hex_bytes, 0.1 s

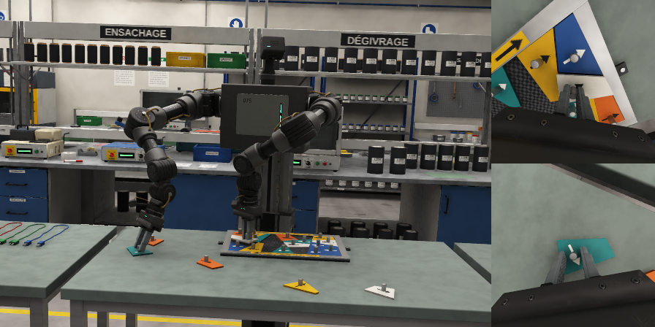R -351 557 1808, -33 91 -24, -58 0 81, 28. L 25 539 1930, 0 100 0, -68 0 74, 13. Base. Camera 581, 0 14 99, 100 -4 0

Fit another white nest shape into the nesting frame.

800800800800800800BDD8037FF823800800800FF1800800800
